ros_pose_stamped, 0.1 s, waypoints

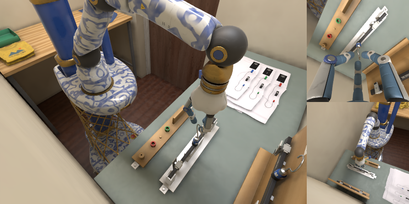R 588 89 191, 1 -1 -100, 96 29 0, 21, tips 0 -18 146, 16 10 147, -16 9 147. Base. Camera 710 -205 613, -50 44 -75, 68 74 -2
pose: {position: {x: 0.5881, y: 0.0894, z: 0.1910}, orientation: {x: 0.594, y: 0.804, z: -0.001, w: 0.005}}
gripper: {position: 0.0210}
thumb: {thumb_x: 0.0000, thumb_y: -0.0185, thumb_z: 0.1465}
index: {index_x: 0.0161, index_y: 0.0097, index_z: 0.1470}
middle: {middle_x: -0.0157, middle_y: 0.0093, middle_z: 0.1469}
base: {forward: 0.0000, left: 0.0000, turn_left: 0.000}

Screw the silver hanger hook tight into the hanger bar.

pose: {position: {x: 0.5868, y: 0.0850, z: 0.1909}, orientation: {x: 0.470, y: 0.882, z: -0.002, w: 0.003}}
gripper: {position: 0.0211}
thumb: {thumb_x: 0.0000, thumb_y: -0.0186, thumb_z: 0.1465}
index: {index_x: 0.0158, index_y: 0.0098, index_z: 0.1460}
middle: {middle_x: -0.0157, middle_y: 0.0087, middle_z: 0.1469}
base: {forward: -0.0004, left: 0.0000, turn_left: 0.000}
